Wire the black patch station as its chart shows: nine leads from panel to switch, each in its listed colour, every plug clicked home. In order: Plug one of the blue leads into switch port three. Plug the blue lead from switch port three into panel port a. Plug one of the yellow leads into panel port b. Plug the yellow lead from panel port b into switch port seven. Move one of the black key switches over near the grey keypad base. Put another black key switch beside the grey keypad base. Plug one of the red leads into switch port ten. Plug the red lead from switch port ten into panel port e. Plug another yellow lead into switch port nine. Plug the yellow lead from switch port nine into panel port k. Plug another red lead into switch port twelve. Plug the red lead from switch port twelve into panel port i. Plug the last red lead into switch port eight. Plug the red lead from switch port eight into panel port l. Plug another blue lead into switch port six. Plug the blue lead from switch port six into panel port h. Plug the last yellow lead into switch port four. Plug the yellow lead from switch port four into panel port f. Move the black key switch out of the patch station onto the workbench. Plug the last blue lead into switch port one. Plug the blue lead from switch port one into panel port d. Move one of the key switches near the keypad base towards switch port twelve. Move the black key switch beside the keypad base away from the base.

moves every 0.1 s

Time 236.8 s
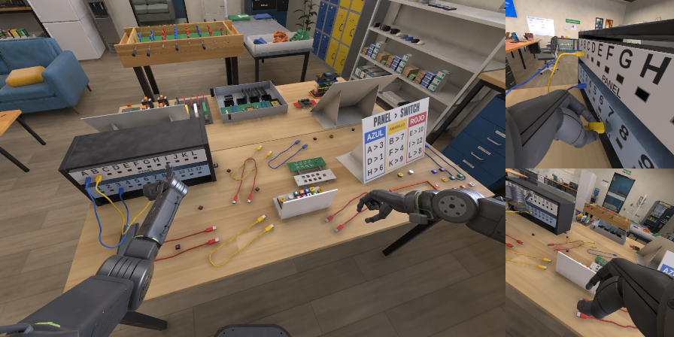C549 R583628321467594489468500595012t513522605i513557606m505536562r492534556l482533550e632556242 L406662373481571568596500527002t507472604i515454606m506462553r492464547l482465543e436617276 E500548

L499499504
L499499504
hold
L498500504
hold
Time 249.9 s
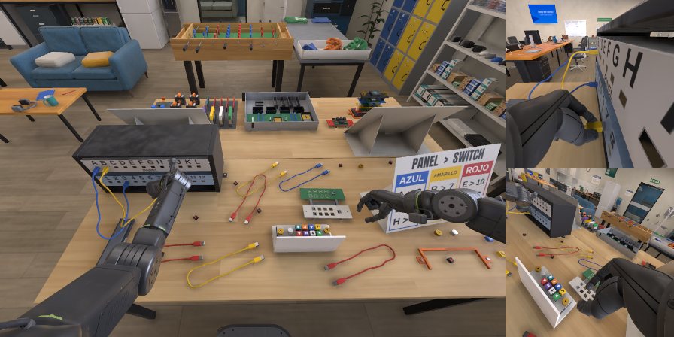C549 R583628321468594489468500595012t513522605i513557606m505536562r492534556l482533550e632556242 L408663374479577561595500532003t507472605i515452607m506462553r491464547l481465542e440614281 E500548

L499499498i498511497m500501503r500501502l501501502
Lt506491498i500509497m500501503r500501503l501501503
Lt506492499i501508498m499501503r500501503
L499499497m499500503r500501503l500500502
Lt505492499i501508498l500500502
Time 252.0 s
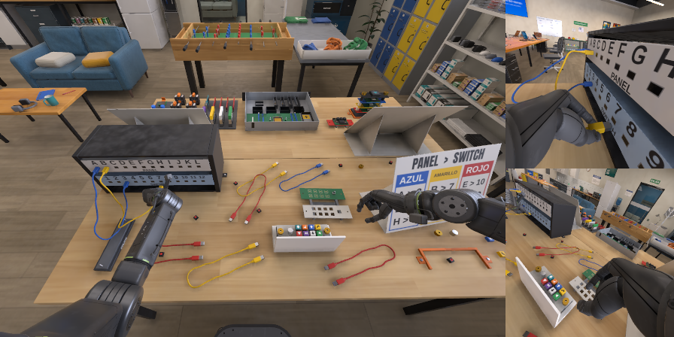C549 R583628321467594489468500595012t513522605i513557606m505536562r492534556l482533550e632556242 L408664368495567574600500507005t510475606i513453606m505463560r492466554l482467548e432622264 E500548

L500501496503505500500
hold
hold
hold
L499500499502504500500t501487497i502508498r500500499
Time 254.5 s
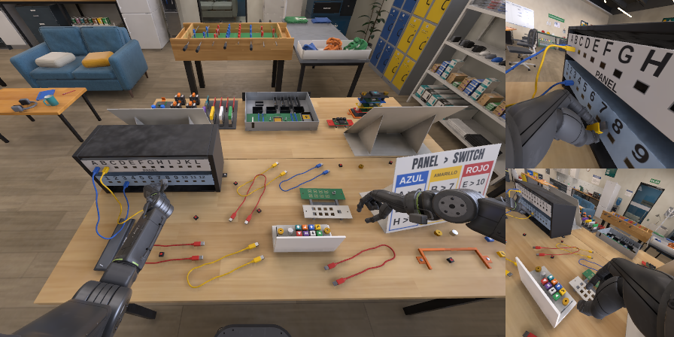C549 R583628321468594489468500595012t513522605i513557606m505536562r492534556l482533550e632556242 L409664375513557581599499485004t507475606i514455606m505463555r492465549l482465544e427620264 E500548

hold
hold
hold
hold
Lt503492499i500504499
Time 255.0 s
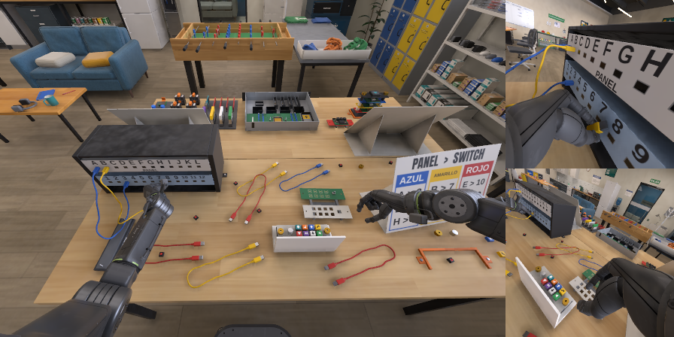C549 R583628321468594489468500595012t513522605i513557606m505536562r492534556l482533550e632556242 L409664375513557581599499485004t508476606i514455606m505463555r492465549l482465545e427620264 E500548

Lt500499500i500501500
L500499500t500501500i500499500
Li500498500
Lt501501499i500498500
L500500498t501502499i500496500
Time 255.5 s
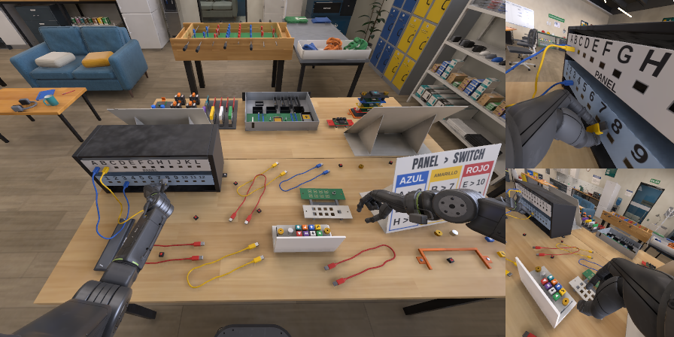C549 R583628321468594489468500595012t513522605i513557606m505536562r492534556l482533550e632556242 L409664375513557581599499485007t507479606i514455606m505463555r492465549l482465545e427620264 E500548

L499500495t503504499i499488500m500500502r500500502l500500501
L498500491t504503499i498486498m500500504r500501504l500500502
L497499487t504500499i499492498m500500505r500501504l500500502
L497499484t502496500i499498499m500500502r500501503l501502503
L497500484t501494500i500502501m500500502e492502486
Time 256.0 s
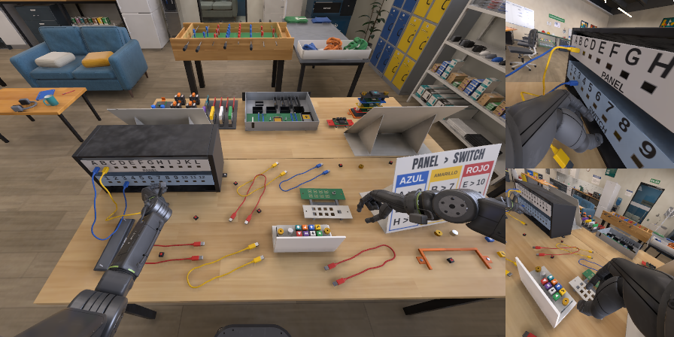C549 R583628321467594489468500595012t513522605i513557606m505536562r492534556l482533550e632556242 L409664371513558581599499485013t512479604i513444605m505464560r492466554l482467548e425621259 E500548

L498500486m500500502r500500502l500501502
Li500502500
L499499496l500500501
hold
Lm500500501
hold
L499499498500501500500t501502500i500498500
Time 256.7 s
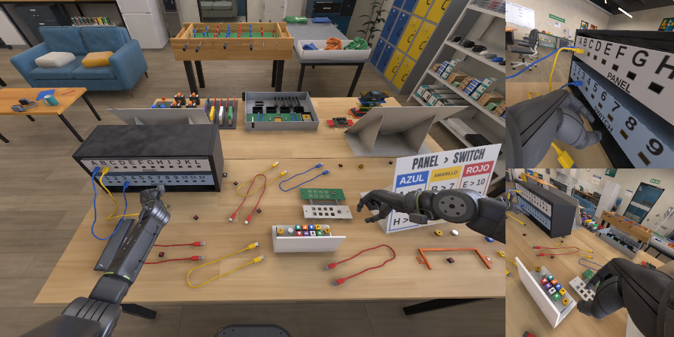C549 R583628321467594489468500595012t513522605i513557606m505536562r492534556l482533550e632556242 L408664368513557581599499485008t512476604i513446605m505464562r492466556l482467550e423622256 E500548

L498495492500504500500
L496490486500507500500t500502500
L495487482501510500500
L495486480501511500500
L495486480500511500500
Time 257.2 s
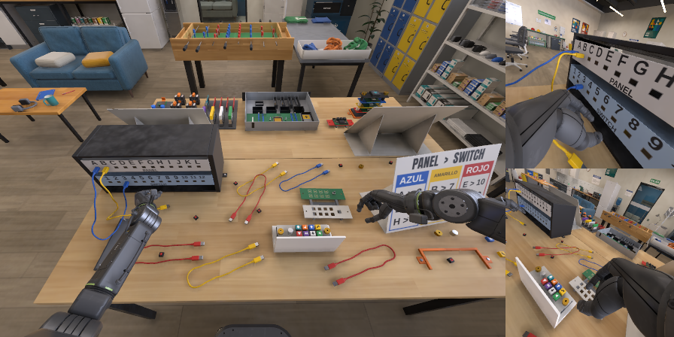C549 R583628321467594489468500595012t513522605i513557606m505536562r492534556l482533550e632556242 L407660363521557579597500475011t513478604i513444605m505464563r492466556l482467550e416620249 E500548

L496485480500511500500
L496486480500511500500
L496487482500511500500t500502500i500497500
L495495487497512501500t500504500i500496500
L495505493494514503500
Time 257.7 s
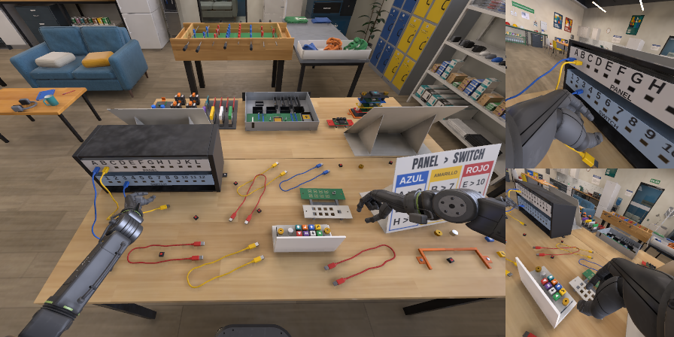C549 R583628321467594489468500595012t513522605i513557606m505536562r492534556l482533550e632556242 L406655355533558574591500459014t512479604i513442605m505464563r492466556l482467550e404614240 E500548

L493514497491518505500e468470514
L492519499489521507500
L490521499488523509500
L489522498487523510500
L490520498489521510500
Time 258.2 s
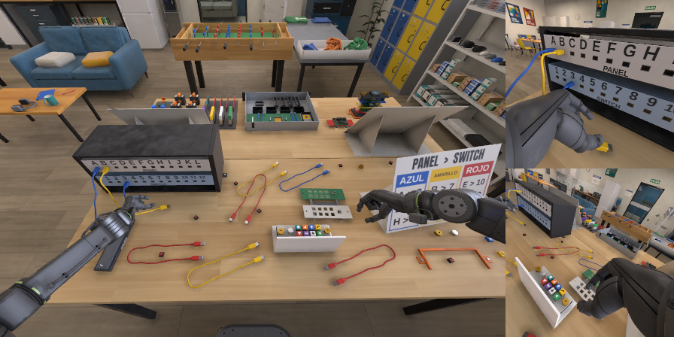C549 R583628321468594489468500595012t513522605i513557606m505536562r492534556l482533550e632556242 L404664354546573551574500433017t512482604i513440605m505464563r492466556l482467550e392601249 E500548

L491517498491519509500
L493513498493516508500
L494510498494512507500
L496506498496507504500
hold
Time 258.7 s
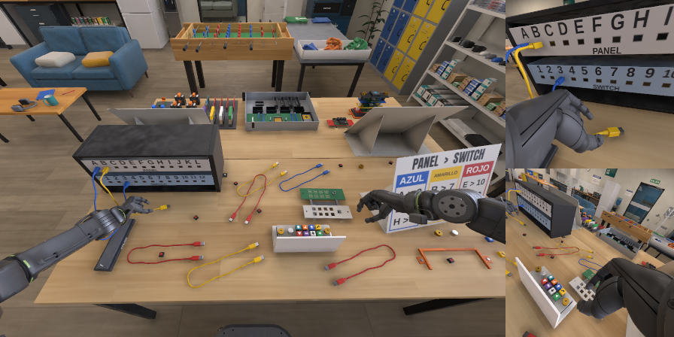C549 R583628321468594489468500595012t513522605i513557606m505536562r492534556l482533550e632556242 L401671353546582533558500418017t512482604i513440605m505464563r492466556l482467550e388592259 E500548

hold
hold
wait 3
L501499499
L502499499
hold
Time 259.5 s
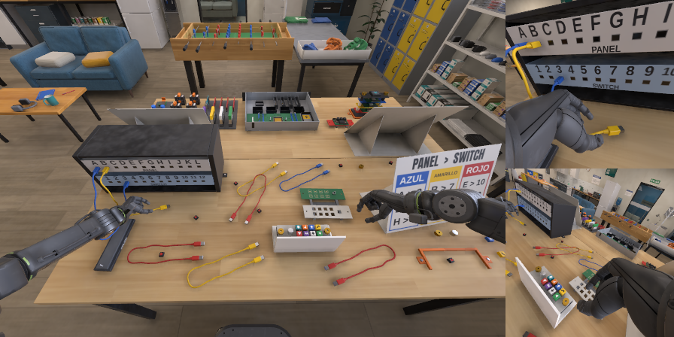C549 R583628321468594489468500595012t513522605i513557606m505536562r492534556l482533550e632556242 L401671353546583532557499418017t512482604i513440605m505464563r492466556l482467550e388591260 E500548

L501499499
hold
hold
L507506504500501501500
L513513510499501502500
L518520514499500503500
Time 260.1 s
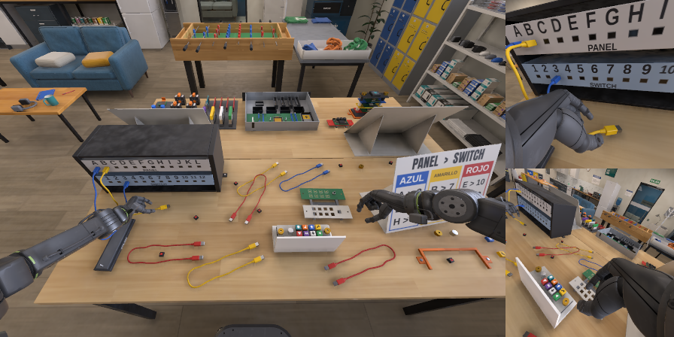C549 R583628321468594489468500595012t513522605i513557606m505536562r492534556l482533550e632556242 L404673355546583531556500417017t512482604i513440605m505464563r492466556l482467550e390593262 E500548

L518522514499500503500
L514521510
L508517505
L503510501
hold
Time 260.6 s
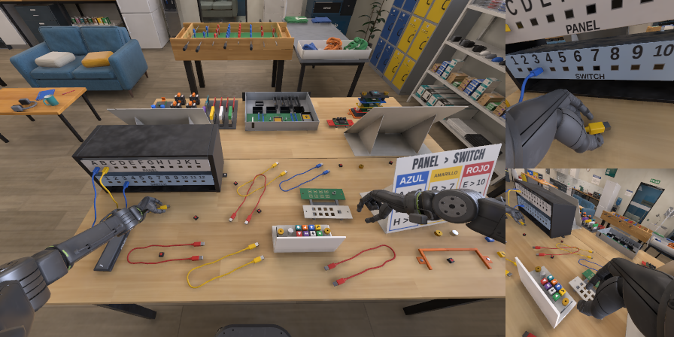C549 R583628321468594489468500595012t513522605i513557606m505536562r492534556l482533550e632556242 L409681359544585530556500417017t512482604i513440605m505464563r492466556l482467550e398599267 E500548

hold
hold
L500500499
hold
L500500498
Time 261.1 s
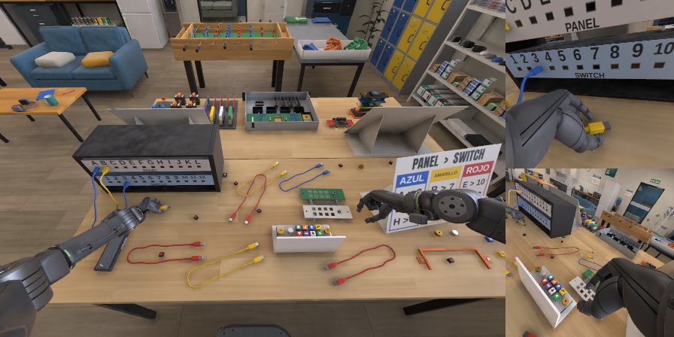C549 R583628321468594489468500595012t513522605i513557606m505536562r492534556l482533550e632556242 L409681359544585530556500417017t512482604i513440605m505464563r492466556l482467550e398600267 E500548

L500500497500499500500
Lt500494500i499505500
hold
Li500505500
Lt500496500i501506500
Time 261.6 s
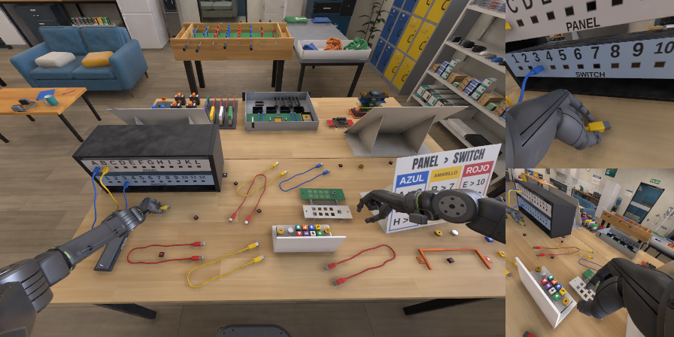C549 R583628321468594489468500595012t513522605i513557606m505536562r492534556l482533550e632556242 L409682358543585530557500418009t513476604i512445605m505464563r492466556l482467550e398600266 E500548

Lt500496500i501506500
Lt500496500i500506500
Lt500495500i500506500
Lt500496499i500505499
Lt501492498i502509497m500500498r500500498l500500499
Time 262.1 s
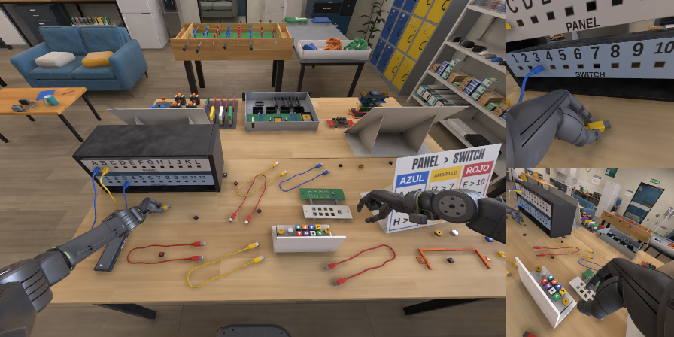C549 R583628321468594489468500595012t513522605i513557606m505536562r492534556l482533550e632556242 L409682358544585530557500418004t513473605i513450606m505464563r492466556l482467550e398600266 E500548

Lt501488496i502513495m500500497l500500498
Lt501487496i502512495r500500497l501500498
Lt501486495i502513495m500500497l501499498
Lm500500497r500500498l501499498
Lr500500498l500500498
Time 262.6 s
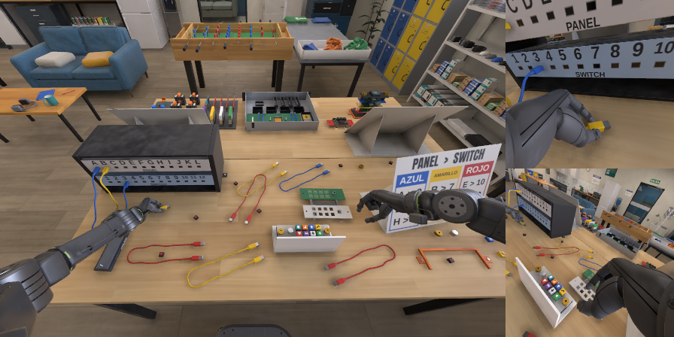C549 R583628321468594489468500595012t513522605i513557606m505536562r492534556l482533550e632556242 L409682358543585530557500418003t512473604i513451606m505463558r492466552l483467547e398600266 E500548

Lm500500497r500500498l500500498
hold
Lm500500497r500500498l500500498
hold
L500498499
L500495499m500499498r500499498l500499499
L500491498
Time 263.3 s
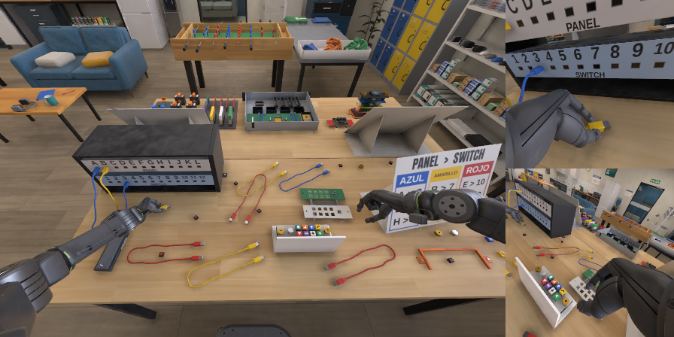C549 R583628321468594489468500595012t513522605i513557606m505536562r492534556l482533550e632556242 L409681358543585530557500418003t512473604i513451606m505463554r492466549l482467544e398600266 E500548

L499485498
L498479497
L498473497r499499499l500499500
L498473497500497499500
L500479498501491498500e492495491
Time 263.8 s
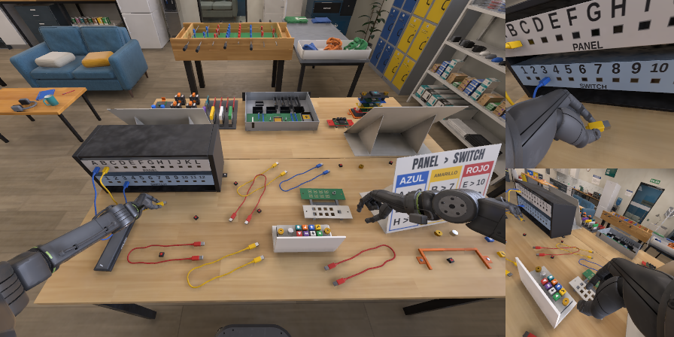C549 R583628321468594489468500595012t513522605i513557606m505536562r492534556l482533550e632556242 L408672358543585531558500418003t512473604i513451606m505462553r491465547l482465543e392595263 E500548

L501485498501484498500
L502487499502478498500
L502486499503473497500
L502484500504471497500
L501484499504469498500
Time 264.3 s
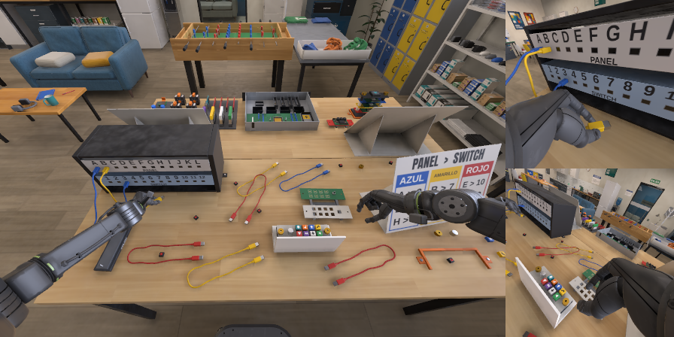C549 R583628321468594489468500595012t513522605i513557606m505536562r492534556l482533550e632556242 L408666358534582546581499441003t512473604i513451606m505462553r491465547l482465543e393599258 E500548

L502484499504469498500e516518501
L503485499504471499500e517516505
L503486500504473499500
L503488500504476500500
L503490500503479500500
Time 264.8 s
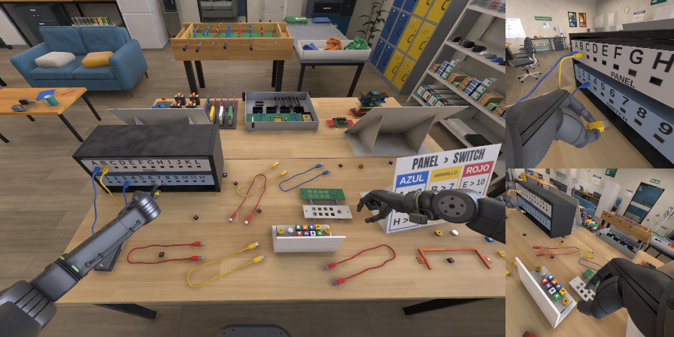C549 R583628321468594489468500595012t513522605i513557606m505536562r492534556l482533550e632556242 L408659359512578561598500480003t512473604i513451606m505462553r491465547l482465543e400606259 E500548

L502492500503483500500
L501492500502485500500
L501494500501489500500
hold
hold
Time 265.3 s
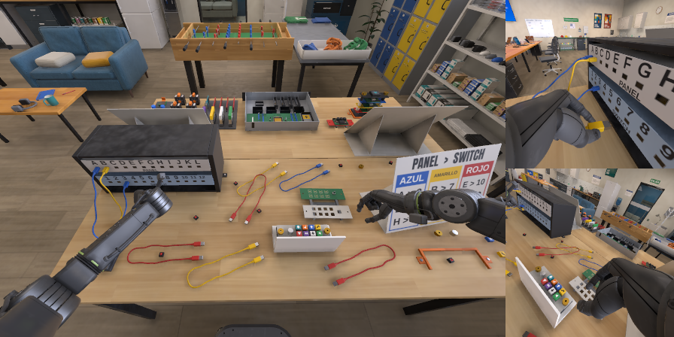C549 R583628321468594489468500595012t513522605i513557606m505536562r492534556l482533550e632556242 L409656359499577564600500501003t512473604i513451606m505462553r491465547l482465543e406610262 E500548

L500499499501499500500
hold
hold
hold
L499505505501499500500
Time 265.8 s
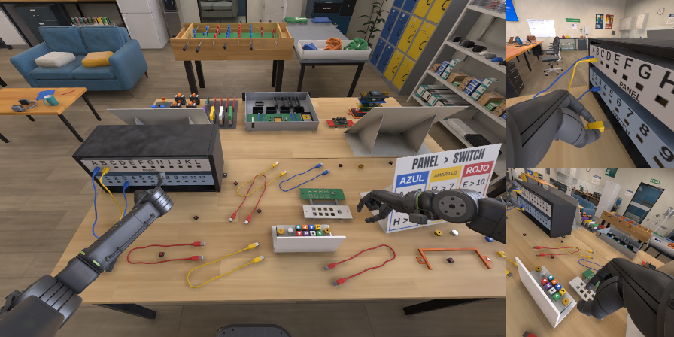C549 R583628321468594489468500595012t513522605i513557606m505536562r492534556l482533550e632556242 L409656359499576565600500502003t512473604i513451606m505462553r491465547l482465543e406610262 E500548

L498509512503497500500
L497513518505496500500
L497514520506495500500
L498513518505495500500
L498510514504496501500
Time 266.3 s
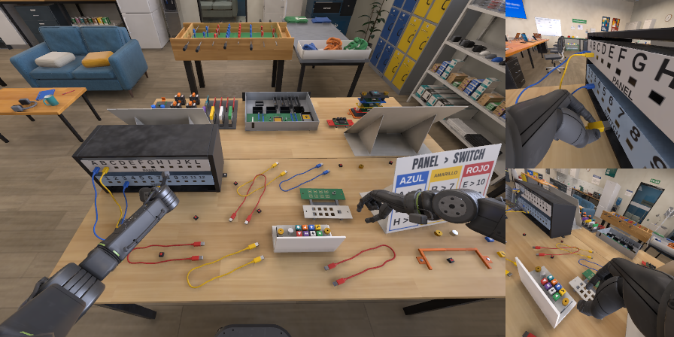C549 R583628321468594489468500595012t513522605i513557606m505536562r492534556l482533550e632556242 L408662367495572569600499508003t512473604i513451606m505462553r491465547l482465543e414612268 E500548

L499506508503498501500
L499502503
hold
hold
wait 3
L499500498
